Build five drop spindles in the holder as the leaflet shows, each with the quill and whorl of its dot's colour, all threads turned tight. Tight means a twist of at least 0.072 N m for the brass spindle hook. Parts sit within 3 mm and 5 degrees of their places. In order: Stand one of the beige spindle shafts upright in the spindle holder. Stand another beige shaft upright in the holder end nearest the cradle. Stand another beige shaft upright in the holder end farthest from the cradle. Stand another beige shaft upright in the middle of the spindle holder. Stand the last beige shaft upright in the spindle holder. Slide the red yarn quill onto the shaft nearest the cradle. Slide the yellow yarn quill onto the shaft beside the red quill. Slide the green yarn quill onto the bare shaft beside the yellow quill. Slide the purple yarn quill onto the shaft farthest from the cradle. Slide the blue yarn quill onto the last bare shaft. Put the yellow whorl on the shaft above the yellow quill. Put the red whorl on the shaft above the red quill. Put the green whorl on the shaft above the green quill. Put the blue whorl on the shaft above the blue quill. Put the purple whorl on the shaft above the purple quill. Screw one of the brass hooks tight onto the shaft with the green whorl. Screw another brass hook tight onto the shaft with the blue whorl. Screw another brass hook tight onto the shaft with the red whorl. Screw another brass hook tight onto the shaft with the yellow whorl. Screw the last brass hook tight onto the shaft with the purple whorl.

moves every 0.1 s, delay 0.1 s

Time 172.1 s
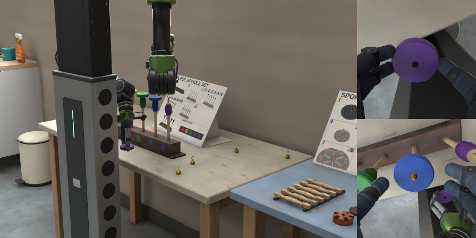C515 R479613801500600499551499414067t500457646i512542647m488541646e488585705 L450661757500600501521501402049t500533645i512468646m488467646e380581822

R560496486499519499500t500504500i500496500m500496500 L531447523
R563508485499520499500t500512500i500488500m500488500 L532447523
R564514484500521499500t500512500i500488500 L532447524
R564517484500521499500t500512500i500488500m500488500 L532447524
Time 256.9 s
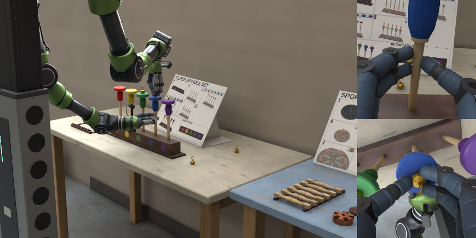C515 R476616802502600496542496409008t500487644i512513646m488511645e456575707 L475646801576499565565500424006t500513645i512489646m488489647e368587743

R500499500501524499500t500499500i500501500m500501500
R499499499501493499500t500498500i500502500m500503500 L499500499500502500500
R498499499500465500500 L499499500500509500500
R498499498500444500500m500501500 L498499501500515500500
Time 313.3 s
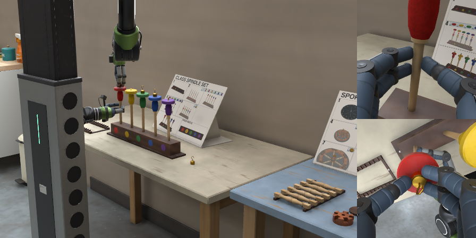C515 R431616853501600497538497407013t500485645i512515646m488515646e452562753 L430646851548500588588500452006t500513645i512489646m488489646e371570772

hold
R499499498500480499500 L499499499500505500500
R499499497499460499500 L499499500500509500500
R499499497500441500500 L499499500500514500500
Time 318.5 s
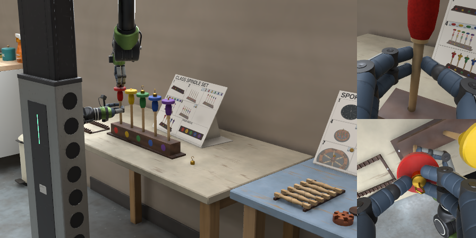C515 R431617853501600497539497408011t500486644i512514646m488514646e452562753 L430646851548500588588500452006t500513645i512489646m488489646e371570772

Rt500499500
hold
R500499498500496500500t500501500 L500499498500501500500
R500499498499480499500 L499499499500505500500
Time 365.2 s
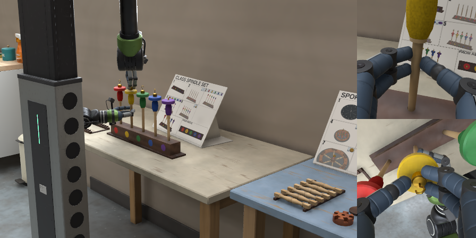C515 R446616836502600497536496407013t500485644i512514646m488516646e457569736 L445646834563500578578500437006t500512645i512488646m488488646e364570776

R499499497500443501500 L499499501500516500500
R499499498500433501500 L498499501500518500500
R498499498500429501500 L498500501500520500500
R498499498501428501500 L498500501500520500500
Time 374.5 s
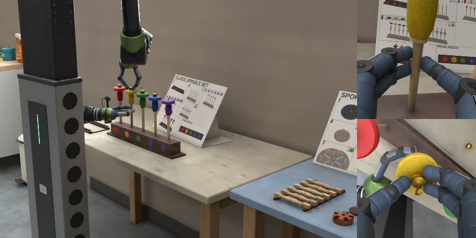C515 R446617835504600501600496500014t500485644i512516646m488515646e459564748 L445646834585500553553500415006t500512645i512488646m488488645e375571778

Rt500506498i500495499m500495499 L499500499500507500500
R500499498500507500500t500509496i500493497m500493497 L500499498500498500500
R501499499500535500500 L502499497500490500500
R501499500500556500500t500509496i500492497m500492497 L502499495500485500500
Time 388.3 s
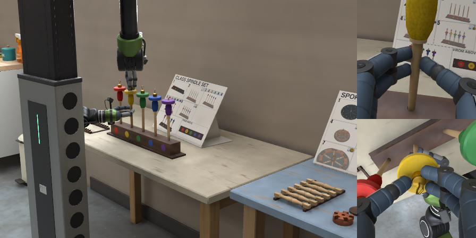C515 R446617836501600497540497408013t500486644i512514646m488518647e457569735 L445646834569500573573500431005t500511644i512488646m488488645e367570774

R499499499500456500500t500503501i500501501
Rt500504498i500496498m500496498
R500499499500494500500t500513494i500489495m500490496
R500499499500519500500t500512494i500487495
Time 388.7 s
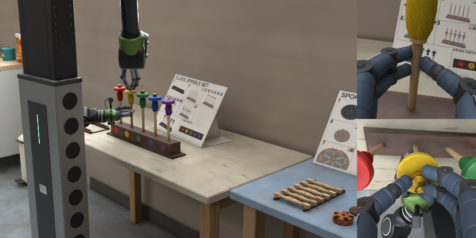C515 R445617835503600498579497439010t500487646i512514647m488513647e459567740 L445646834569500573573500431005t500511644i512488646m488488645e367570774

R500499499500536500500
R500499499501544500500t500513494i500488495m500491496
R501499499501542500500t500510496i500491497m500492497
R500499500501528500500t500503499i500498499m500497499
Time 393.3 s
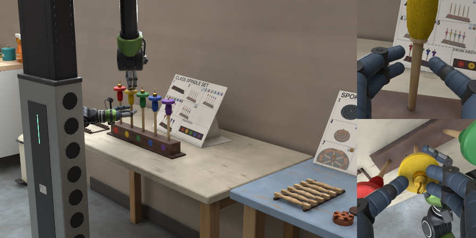C515 R446617836501600497534497406022t500481645i512520647m488519646e457569735 L445646834569500573573500431028t500523646i512478646m488478647e367570774

L498499498
Rt500499500 L493499492
L487499486
R500498498 L485500483
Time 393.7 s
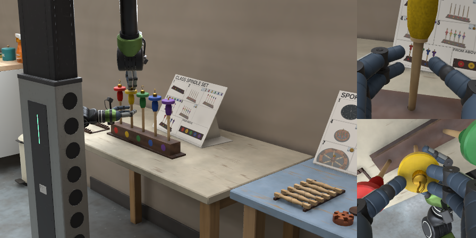C515 R446617836501600497534497406024t500479645i512520647m488520646e457569735 L445646833569500573573500431028t500523646i512478646m488478647e366570774

R500495498 L487499485
R500485498
R500475499 L497499495
R500472499
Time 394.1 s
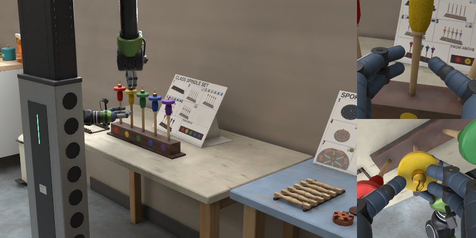C515 R446615836501600497534497406025t500479645i512520647m488520646e457569735 L440646828569500573573500431028t500523646i512478646m488478647e363569770

R500476499
R500485499
hold
hold
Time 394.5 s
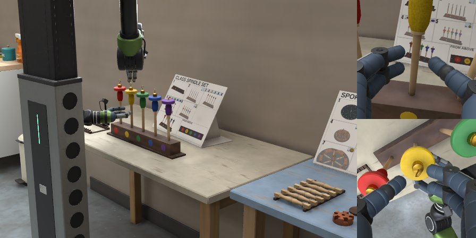C515 R446607836501600497534497406025t500479645i512520647m488520646e457568737 L440646828569500573573500431028t500523646i512478646m488478647e363569770

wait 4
R500500500
hold
hold
hold
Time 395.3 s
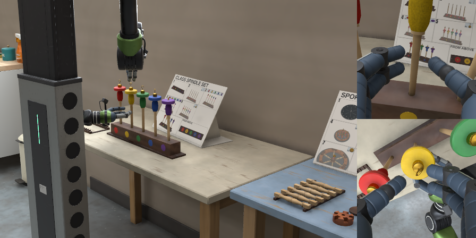C515 R446606836501600497534497406025t500479645i512520647m488520646e457568737 L440646828569500573573500431028t500523646i512478646m488478647e363569770

R510495497503500498500t500498500i500502499m500502500 L493499499500502497500t500501500i500499501m500499500
R521492495506499497500 L486498499500505495500
R536492491510498495500 L484497502500508492500
R547496488512497494500i500501500 L487495505501511489500
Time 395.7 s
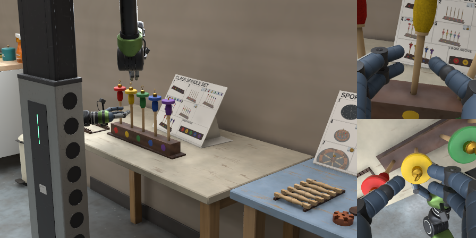C515 R450605836503600501534500406028t500477645i512522646m488522646e458569735 L437645828571497571571498429029t500524646i512477647m488478647e366569769

R554502484514496492500 L492490503502512485500
R558507479516496491500 L498482495504513483500
R556512475517495490500 L505474483505511483500
R552513472516496489500 L512468471507508486500
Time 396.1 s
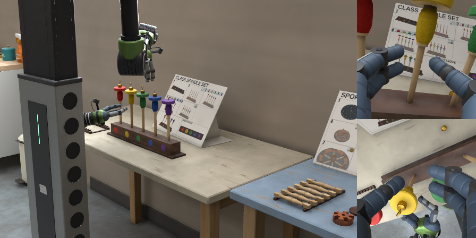C515 R469606831511598519539513409028t500477645i512522646m488522647e460571723 L435641828578483560559489420030t500524646i512477647m488477647e377572780

R548514470515496489500 L516465463507506490500
R546516468515497490500 L519460463508503494500
R546518467515497490500 L521456468507501497500
R546520467514497489500 L523450479506500502500
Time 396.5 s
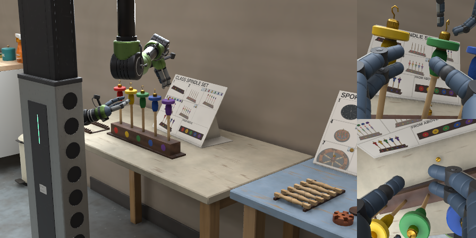C515 R487611822521591537546525415028t500477645i512522646m488522647e457572706 L441629817579469552552490415030t500524646i512477647m488477647e370571773

R546522466514496488500 L525446492505499507500
R547524463514496486500 L526446502505498513500
R547525460515496486500 L527451506504497518500
R546525457515497485500 L525462505503496522500
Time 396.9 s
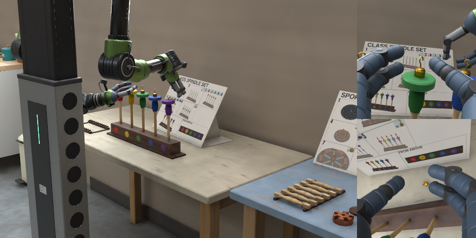C515 R503619810530579553553532422028t500477645i512522646m488522647e449570696 L450611813582473551553500415030t500524646i512477647m488477647e350565764

R544524455515498484500 L522472504503496523500
R539524452514498482500 L520481502502497524500
R533524450513499480500 L518486502502498524500
R525522449511500479500 L517487502501499523500
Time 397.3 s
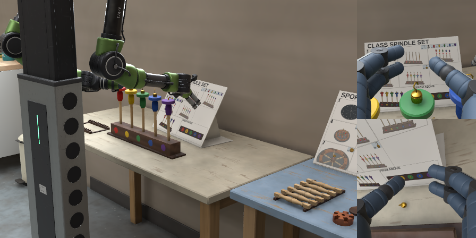C515 R519627794541562567562535430028t500477645i512522646m488522647e441569698 L458602814584496554553518417030t500524646i512477647m488477647e337559764

R517520450509501479500 L516488502501499521500
R509518450508501480500 L515488502501500520500
R503518450507502480500 L515489501501500521500
R499517448506503479500 L514490500501501522500
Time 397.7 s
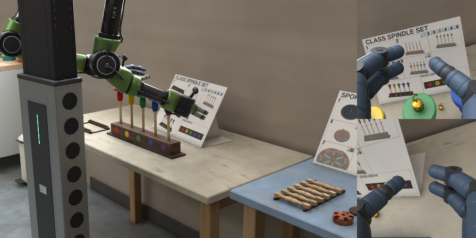C515 R525634777554542573569527433028t500477645i512522646m488522647e437569705 L464598815583516554547532418030t500524646i512477647m488477647e333559768

R496518447505504478500 L513491500501501523500
R494518446505504478500 L511492501500501523500
R493518447504504478500 L509493502500501520500
R493517450504504480500 L508494501500501516500
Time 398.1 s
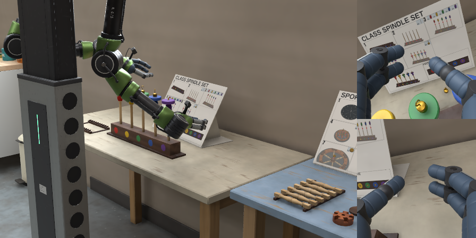C515 R524639758565520573572514432028t500477645i512522646m488522647e439570713 L469596815577537552536543417030t500524646i512477647m488477647e337562773

R494514456503504482500 L505495500500501511500
R495511465502503486500 L503497499500501507500
R496508476501502490500 L501498499
R497505485500501494500
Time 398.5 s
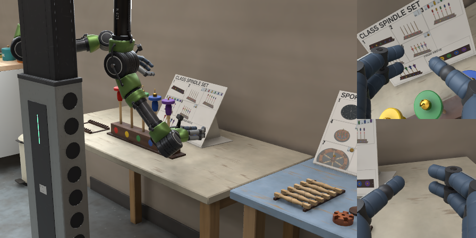C515 R522643743571502570570503429028t500477645i512522646m488522647e451571716 L471594815572547551529547417030t500524646i512477647m488477647e343564775

hold
R499501497
hold
hold
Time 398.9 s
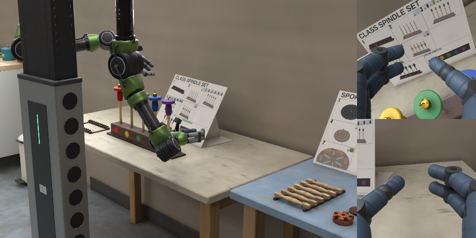C515 R522644741572499569569500428028t500477645i512522646m488522647e455572714 L471594815572547551528547417030t500524646i512477647m488477647e343565776

hold
hold
L500500500
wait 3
L499500500 B502500500
B510500500
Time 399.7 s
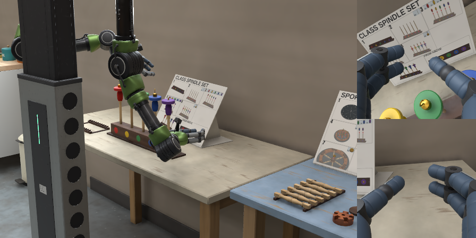C515 R522644741572500570570500428028t500477645i512522646m488522647e455572714 L471594815572547551528547417030t500524646i512477647m488477647e343565776

B523500500
B536500500
B547501500
B554501500
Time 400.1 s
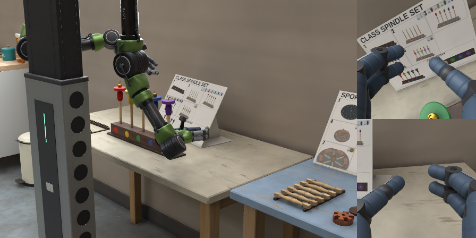C515 R528644748572499569569500428028t500477645i512522646m488522647e461572720 L477594822572547551529548417030t500524646i512477647m488477647e349565782

B557501500
B553500500
B546500500
B534500501
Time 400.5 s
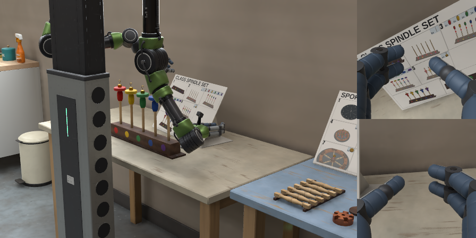C515 R545645767572500570570500428028t500477645i512522646m488522647e476572737 L494595841572548551528547416030t500524646i512477647m488477647e364565799

B521500501
hold
hold
hold
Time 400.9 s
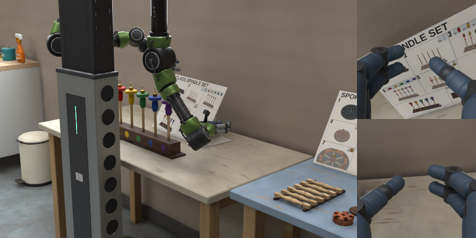C515 R550645772572500570570500428028t500477645i512522646m488522647e483572745 L499595846572547551528547417030t500524646i512477647m488477647e370564806

hold
hold
hold
hold
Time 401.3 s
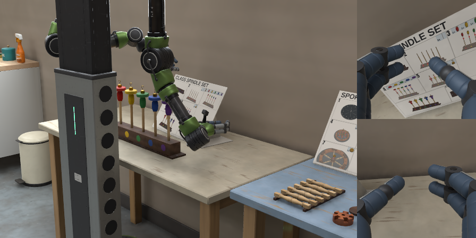C515 R549644771572500570570500428028t500477645i512522646m488522647e483572744 L498594845572547551529547417030t500524646i512477647m488477647e371565806

hold
hold
hold
L498507496499501504500
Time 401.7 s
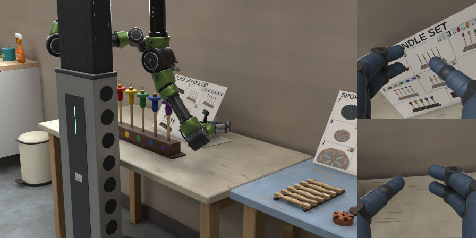C515 R550645772572500570570500428028t500477645i512522646m488522647e483572744 L498595846572547551528547417030t500524646i512477647m488477647e371565806

L499517493499503510500
L499528490498505516500
L499536487497506520500
L498540486496507522500
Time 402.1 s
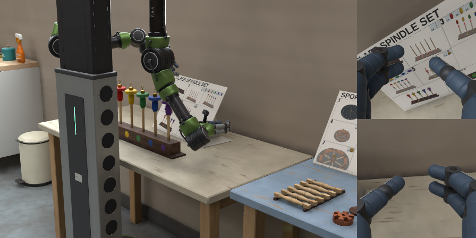C515 R549644771572500570570500428028t500477645i512522646m488522647e483572744 L498601843567556548519549415030t500524646i512477647m488477647e373566807

L497541485495508522500
L497541484495508522500
L497542484494509522500
L498542484494510522500
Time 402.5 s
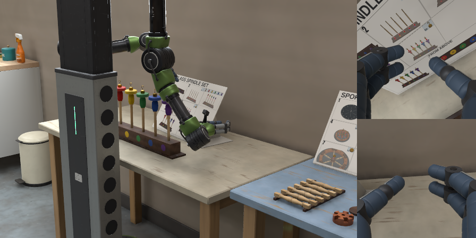C515 R550645771572500570570500428028t500477645i512522646m488522647e483572744 L497616838554575539499546411030t500524646i512477647m488477647e382569811

L498542485493510522500
L498542485493510521500
L498542485493511521500
L497543484492511520500
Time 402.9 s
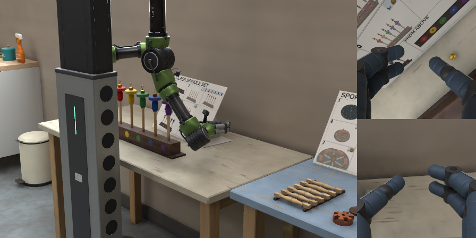C515 R550645771572500570570500428028t500477645i512522646m488522647e483572744 L496632832537589526477536410030t500524646i512477647m488477647e394571814

L498544484491512520500
L497546484491512519500
L497547484490512518500
L497546484491511516500
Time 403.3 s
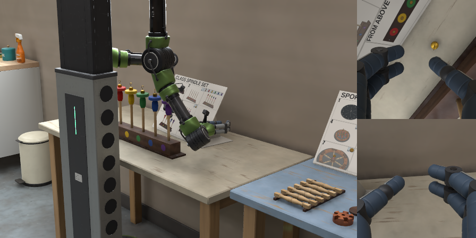C515 R550645771572500570570500428028t500477645i512522646m488522647e483572744 L495648826517598513458519411030t500524646i512477647m488477647e408572817

L497543486492509514500
L497535490494506510500
L497526494496504506500
L498515497
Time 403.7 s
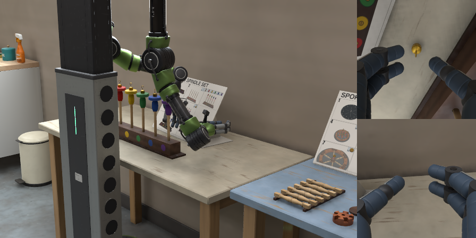C515 R550645771572500570570500428028t500477645i512522646m488522647e483572744 L494662822502600503447503415030t500524646i512477647m488477647e424570820

hold
hold
hold
hold
